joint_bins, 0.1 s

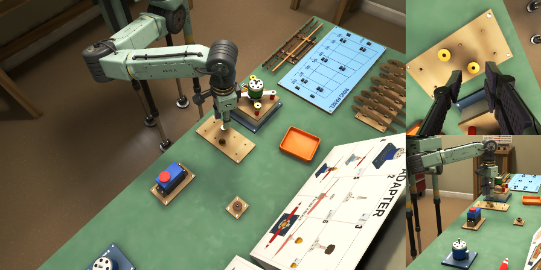R joints 64 103 -75 105 107 -101 -27, 684 -75 931, 0 0 -100, -95 31 0, 32. Torso joints 591. Camera 1095 -364 1648, -47 24 -85, 56 83 -8

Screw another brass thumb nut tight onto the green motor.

128 129 126 128 129 130 119 69 127
